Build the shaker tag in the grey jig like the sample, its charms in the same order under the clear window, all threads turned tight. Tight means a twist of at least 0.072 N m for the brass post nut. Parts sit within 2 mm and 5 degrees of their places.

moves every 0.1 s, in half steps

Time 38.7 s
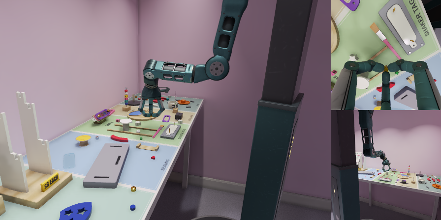C517 R486586503501600499509499400010t500487636i512507636m489507636e551523469

hold
Rt500504497i494498496m508497494
hold
hold
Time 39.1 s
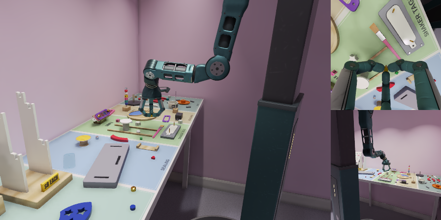C517 R487586503500600499509499400010t500487636i512507636m489507636e551523469

R498500500
Ri494498496m508497494
R500500500i494498496m508497494 B500500500
R512504499500504500500i494498496m508497494
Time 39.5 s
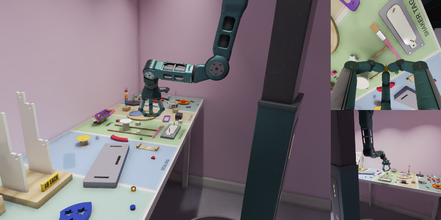C517 R486586503501600499509499400010t500487636i512507636m489507636e551523469

R528508500500508500500i494498496m508497494
R550518499500516500500i494498496m508497494
R572528499500522500500i494498496m508497494
R580530497500526500500i494498496m508497494
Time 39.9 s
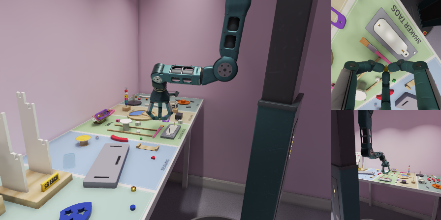C517 R499591502501600499496499400010t500487636i512507636m489507636e559523467

R574526497500524500500i494498496m508497494
R556520500500518500500i494498496m508497494
R536514500500510500500i494498496m508497494
R518508499500506500500i494498496m508497494
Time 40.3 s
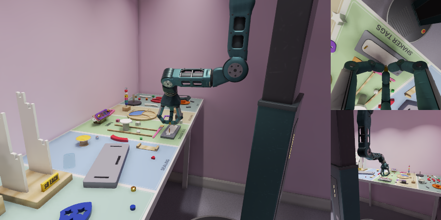C517 R509594502500600499484499401010t500487636i512507636m489507636e567523465

Ri494498496m508497494
R502500500i494498496m508497494
Ri494498496m508497494
Ri494498496m508497494
Ri494498496m508497494
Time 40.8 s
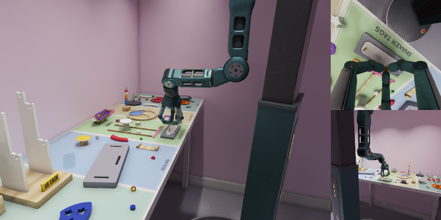C517 R510595502500600499484499401010t500487636i512507636m489507636e568523464

Ri494498496m508497494
Ri493498496m508497494
Ri493498496m508497494
Ri493498496m508497494
Ri493498496m508497494
R500508496502500500500i493498496m508497494
R501516490i493498496m508497494
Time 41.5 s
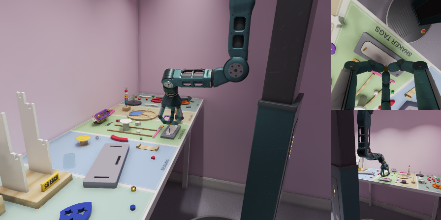C517 R510595501500600500484500401010t500487636i512507636m489507636e568523464

R501524490i493498496m508497494
R500530496i493498496m508497494
R500526500i493498496m508497494
R500516500i493498496m508497494
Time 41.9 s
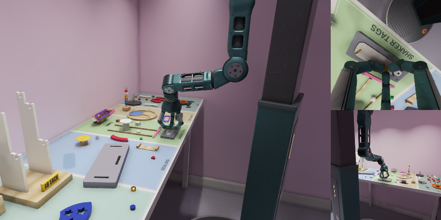C517 R510601500500600500484500401010t500487636i512507636m489507636e567523465

R500508500i493498496m508497494
Ri493498496m508497494
Ri493498496m508497494
R500500500i493498496m508497494
Ri493498496m508497494
Ri493498496m508497494
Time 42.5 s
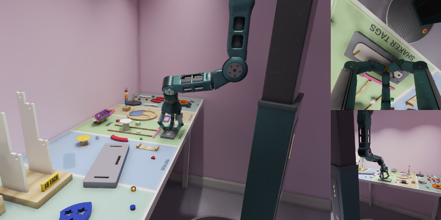C517 R510602500500600500484500401010t500487636i512507636m489507636e567523465

Ri493498496m508497494
Ri493498496m509497494
Rt500503498i494499497m508497495
Rt500501499i497499499m504499498
Rt500499500i501500500m499500500
hold
Rt500498500i502501500m498501500
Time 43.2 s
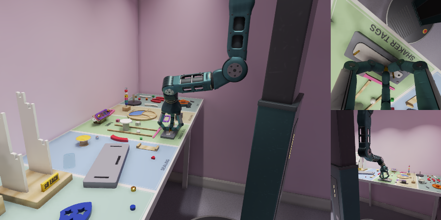C517 R510602500500600500484500401011t500486636i512507636m488507636e567523465

Rt500497500i503501500m496502500
hold
Rt500498501
hold
hold
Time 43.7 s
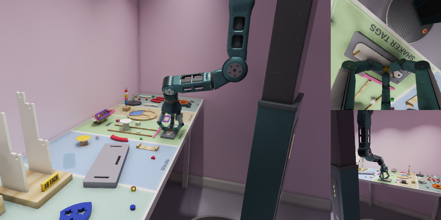C517 R510602500500600500484500401018t500483636i515509636m485509636e567523465

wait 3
R500498500
R500494500
R500486500
R500480500
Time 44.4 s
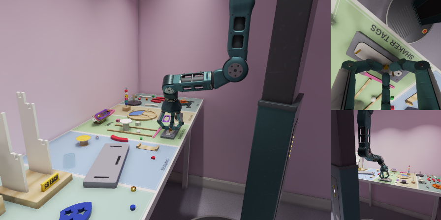C517 R510600500500600500484500401018t500483637i515509636m485509636e567523465

R500476500
R500476500
R500478500
R500484500
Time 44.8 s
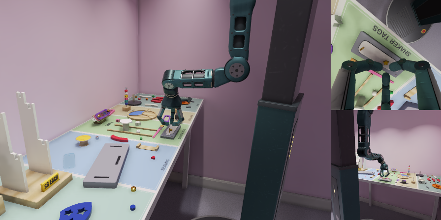C517 R510595500500600500484500401018t500483637i515509636m485509636e569523464

R500492500
R500496500
hold
hold
hold
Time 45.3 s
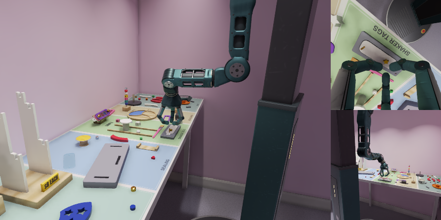C517 R510594500500600500484500401018t500483637i515509636m485509636e569523464

R497498480502514500500t500497500i503501500m498501500
R493496457502530502500
R487494429501548516500m498501500
R484494407500564530500
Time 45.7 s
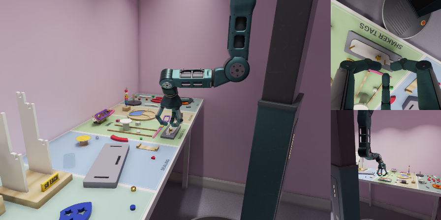C517 R508593492495600502464500407023t500480637i517510636m483510636e569523466

R483494393491572540500
R483492389481576543500
R483490387468578532500
R481492385457576517500
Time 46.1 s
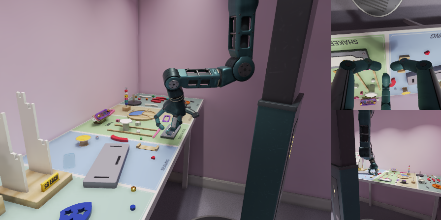C517 R503592468469595502423476440024t500480637i518510636m483510636e572523468

R476492382452574505500
R474492382450574493500
R474490380453574487500
R474488382457576481500
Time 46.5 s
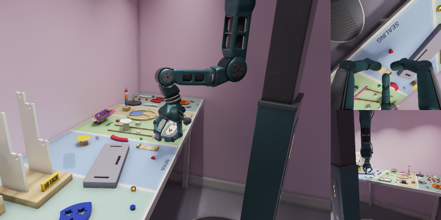C517 R499590447467594490406466491024t500480637i518510636m483510636e564523467

R474488380468578472500
R472490380480578463500
R470490380495578456500
R470490380507580454500
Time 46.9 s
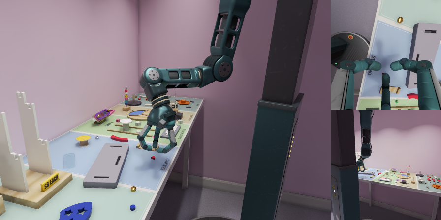C517 R493588419485598491417492555024t500480637i518510636m483510636e547522460

R472488378508582466500
R474488378505582482500
R478488382500582494500
R477488384496580500500
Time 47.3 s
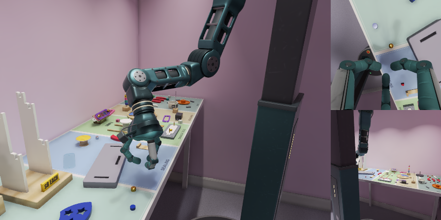C517 R488586394500600501462499592024t500480637i518510636m483510636e534516447

R478490398496572502500
R479492415498560502500
R482494437498544502500
R489496455496530502500
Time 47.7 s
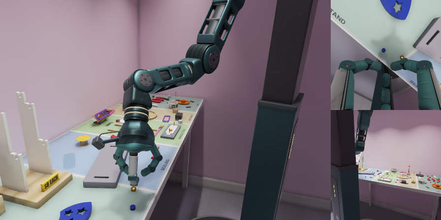C517 R484585377500600501502499600024t500480637i518510636m483510636e531512437

R495498478498516502500
hold
hold
hold
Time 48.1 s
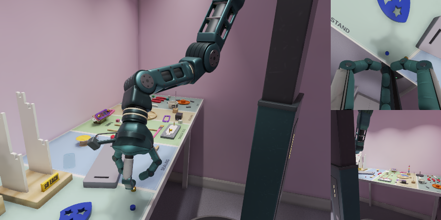C517 R483584372500600500512500599024t500480637i518510636m483510636e531511435

hold
R498500500
R498500500
R498500502
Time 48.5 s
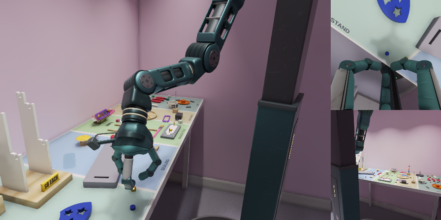C517 R483584372500600500512500599024t500480637i518510636m483510636e531511435

R498500502
hold
hold
hold
R500504500
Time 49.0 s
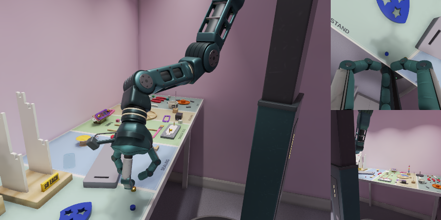C517 R482585373500600500512500599024t500480637i518510636m483510636e530511435

R500518500e502520502
R500534500e502538502
R502542500e502548502
R500540500e502544502
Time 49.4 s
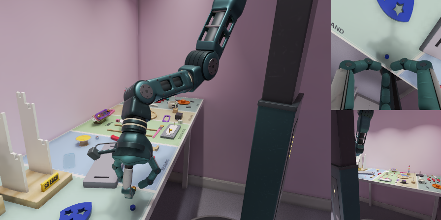C517 R483592373500600500512500599024t500480637i518510636m483510636e530517435

R500532500e502534502
R500516500
hold
hold
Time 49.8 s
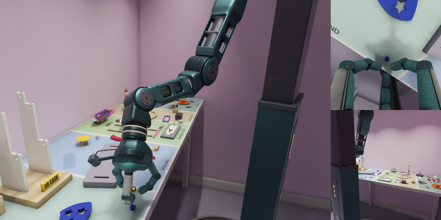C517 R483595373500600500512500599024t500480637i518510636m483510636e531522435

hold
hold
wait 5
R496514502
R494530504
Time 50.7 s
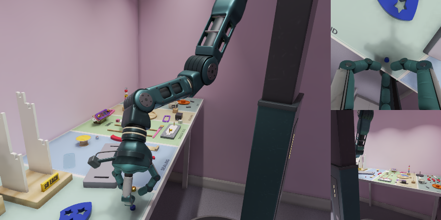C517 R482597373500600500512500599024t500480637i518510636m483510636e530521435

R494540504
R496542502
R500534500
R500520500
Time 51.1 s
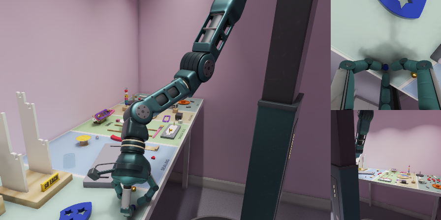C517 R482605373500600500512500599024t500480637i518510636m483510636e527519432

hold
R500502500
hold
hold
R500500500
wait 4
R502500500
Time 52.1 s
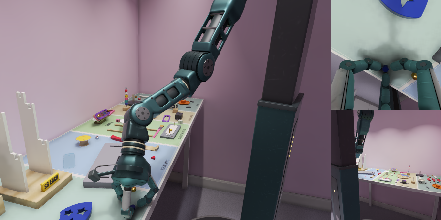C517 R481606373500600500512500599024t500480637i518510636m483510636e526518432

hold
R502500500
hold
hold
Rt500506500i496498500m504498500
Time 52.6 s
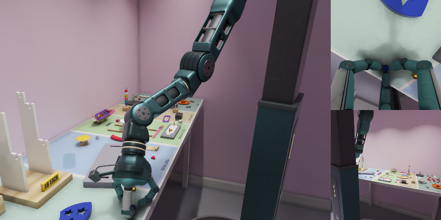C517 R482606373500600500512500599024t500480637i518510636m483510636e526518432

hold
Rt500505500i496498500m504498500
Rt500503500i496498500m504497500
Rt500500499i499499499m502499499
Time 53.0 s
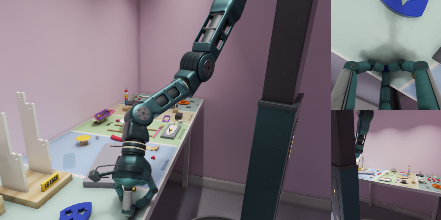C517 R482606373500600500512500599013t500486637i513508636m487508637e526518432

Rt500503498i496498497m504498497
Rt500500499i499500500m501500500
Rt500502499i498499499m502499499
Rt500503498i495497497m505497497
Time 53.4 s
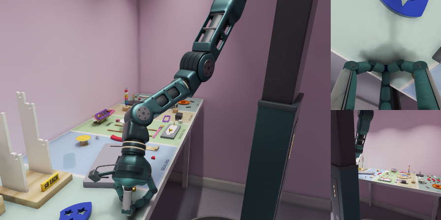C517 R482606373500600500512500599010t500487635i512507636m489507636e526518432

Rt500503499i496498497
Ri495497497
Rt500503498m506497496
Rt500504498i494496496
hold
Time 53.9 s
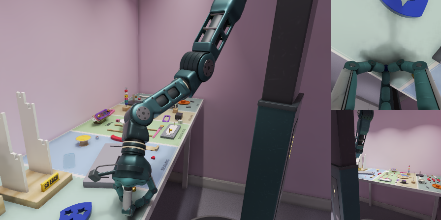C517 R482606373500600500512500599010t500487636i512507636m489506636e526518432

hold
R500498500
R500494500
R500488500
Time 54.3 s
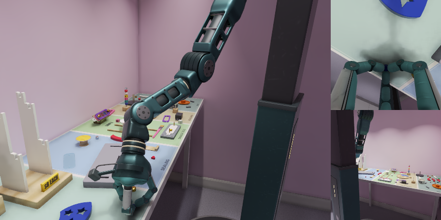C517 R482605373500600500512500599010t500487636i512507636m489506636e527519432

R502484502
R502476502
R500472500
R500472500
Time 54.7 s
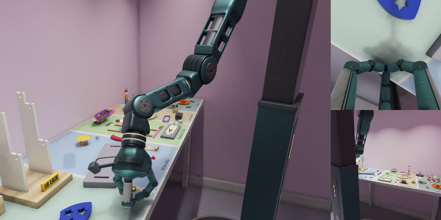C517 R482600373499600499512501599010t500487636i512507636m489506636e529521434

R500478500
R500486500
hold
hold
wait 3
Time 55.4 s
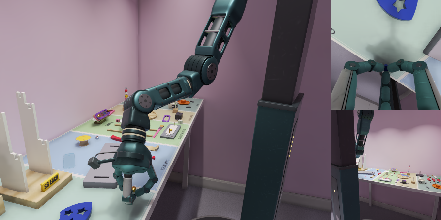C517 R482597373500600500512500599010t500487636i512507636m489506636e530521435

R498500498
hold
hold
hold
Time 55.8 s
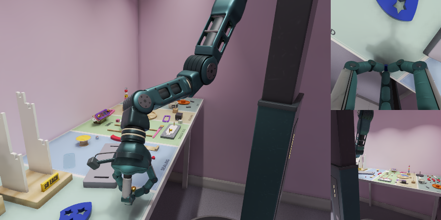C517 R482597373500600500512500599010t500487636i512507636m489506636e530521435

R502480506500508500500
R503462518500516500500
R507466547500524500500
R511478573500532500500
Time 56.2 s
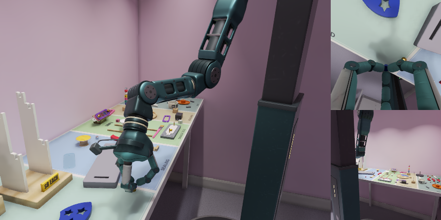C517 R482592377499600499522501597010t500487636i512507636m489506636e534525440

R516490601500540500500
R516498621502544500500t500505496
R518502629502546498500
R518502629502548498500
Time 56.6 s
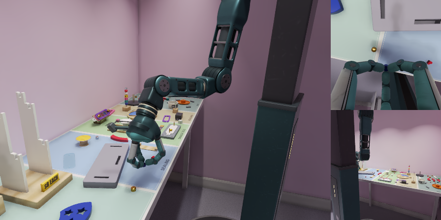C517 R487590405500600499555501583010t500487636i512507636m489506636e548532456

R516502631502550500500
R516502631502550500500
R512502631502548500500
R508502631502548500500
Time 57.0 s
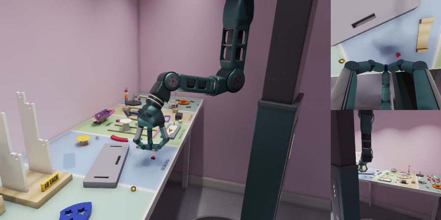C517 R490590433500600499581501558010t500487636i512507636m489506636e564534467

R504502631502548500500
R502502632502548500500
R498502632502548500500
R496502632502548500500
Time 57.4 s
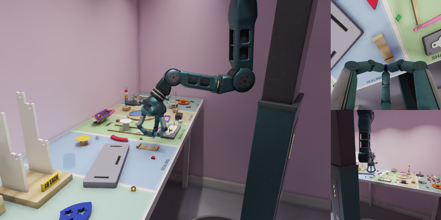C517 R491590460500600499597501526010t500487636i512507636m489506636e574533467

R500502632504548500500
R508502633504548498500
R524502630502548498500
R538502625502548500500
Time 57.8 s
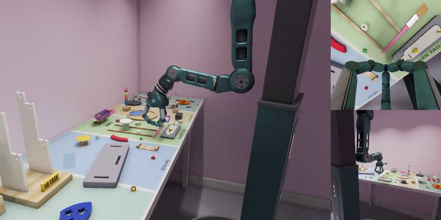C517 R495590488500600499600500490010t500487636i512507636m489506636e574533462

R557502614502548500500
R567502605504546498500
R565504586504540498500
R554508568502532498500
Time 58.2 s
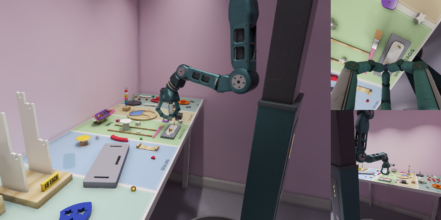C517 R509590507499600500592500460010t500487636i512507636m489506636e574533456

R535518544502524498500
R516526525502516500500
R505520508
R502510502
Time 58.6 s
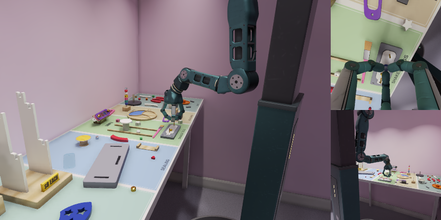C517 R512594512499600500587501451010t500487636i512507636m489506636e573532455

R500504500500502498500
hold
hold
hold
hold
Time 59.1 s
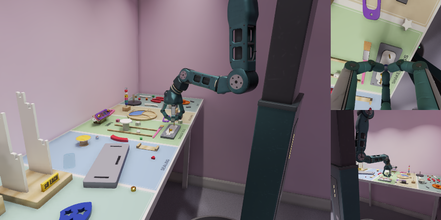C517 R512595512500600500587500450010t500487636i512507636m489506636e572533455

R504510500502498500500
R508520499
R508528499
R502528500
